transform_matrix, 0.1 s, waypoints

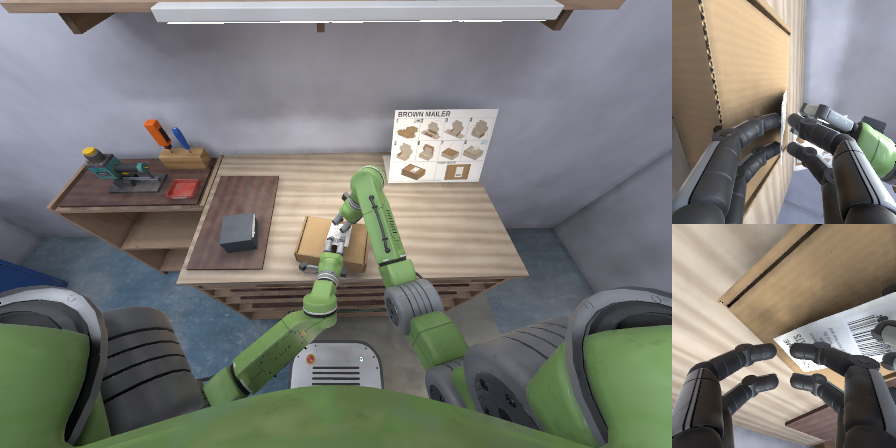R 542 -38 100, 17 17 -97, -71 71 0, 12, tips 19 -14 130, 18 14 131, -18 14 131, -18 -14 130. L 448 -1 113, 91 -16 -37, 37 -7 93, 6, tips 19 11 147, 18 -11 146, -18 -10 146, -18 11 146. Base. Head 0 57. Camera 96 1 768, 55 0 -84, 0 -100 0
right matrix: -0.686 -0.708 0.168 0.542 -0.687 0.707 0.170 -0.038 -0.239 0.001 -0.971 0.100; gripper: 0.012; thumb: 0.019 -0.014 0.130; index: 0.018 0.014 0.131; middle: -0.018 0.014 0.131; ring: -0.018 -0.014 0.130
left matrix: 0.174 0.368 0.913 0.448 0.985 -0.066 -0.161 -0.001 0.001 0.927 -0.374 0.113; gripper: 0.006; thumb: 0.019 0.011 0.147; index: 0.018 -0.011 0.146; middle: -0.018 -0.010 0.146; ring: -0.018 0.011 0.146
base: 0.000 0.000 0.000
head: 0.002 0.995

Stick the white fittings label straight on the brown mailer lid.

right matrix: -0.681 -0.713 0.168 0.542 -0.694 0.701 0.165 -0.029 -0.235 -0.004 -0.972 0.096; thumb: 0.019 -0.014 0.131; ring: -0.018 -0.014 0.131
left matrix: 0.174 0.368 0.913 0.448 0.985 -0.066 -0.161 -0.001 0.001 0.927 -0.374 0.114; gripper: 0.021; thumb: 0.019 0.019 0.147; index: 0.018 -0.019 0.147; middle: -0.018 -0.022 0.146; ring: -0.018 0.020 0.147
head: 0.001 0.993
